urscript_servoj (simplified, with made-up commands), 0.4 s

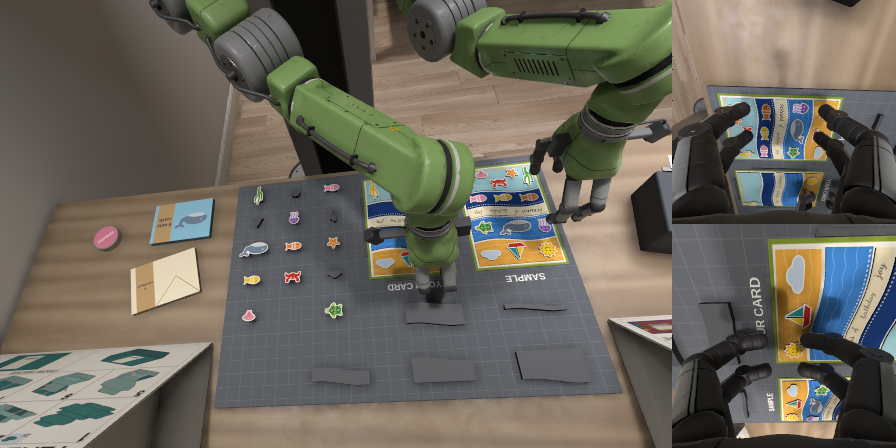R joints -41 33 30 33 147 113 4, 509 195 836, 0 9 -100, -100 0 0, 31, tips 19 -23 131, 18 24 131, -18 22 130, -18 -22 130. L joints 31 -15 63 68 69 -158 -142, 422 402 880, 0 0 -100, 100 0 0, 76, tips 18 46 147, 18 -46 147, -18 -46 147, -18 46 147. Torso joints 691. Base. Camera 730 114 1415, -47 -11 -88, 3 99 -15
right: servoj([-0.7130, 0.5688, 0.5271, 0.5826, 2.5585, 1.9769, 0.0664])
right: rq_move(192)
right: set_thumb([0.019, -0.023, 0.131])
right: set_index([0.018, 0.024, 0.131])
right: set_middle([-0.018, 0.022, 0.130])
right: set_ring([-0.018, -0.022, 0.130])
left: servoj([0.5380, -0.2560, 1.0985, 1.1897, 1.1964, -2.7537, -2.4812])
left: rq_move(102)
left: set_thumb([0.018, 0.046, 0.147])
left: set_index([0.018, -0.046, 0.147])
left: set_middle([-0.018, -0.046, 0.147])
left: set_ring([-0.018, 0.046, 0.147])
set_torso([0.691])
set_base([0.000, 0.000, 0.0000])

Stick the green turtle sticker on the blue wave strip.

right: servoj([-0.5656, 0.4482, 0.6390, 0.6340, 2.5207, 2.0597, -0.1219])
right: rq_move(197)
right: set_index([0.018, 0.021, 0.131])
right: set_middle([-0.018, 0.022, 0.131])
right: set_ring([-0.018, -0.022, 0.131])
left: servoj([0.5387, -0.2549, 1.0968, 1.1903, 1.1958, -2.7530, -2.4827])
left: rq_move(101)
left: set_middle([-0.018, -0.047, 0.147])
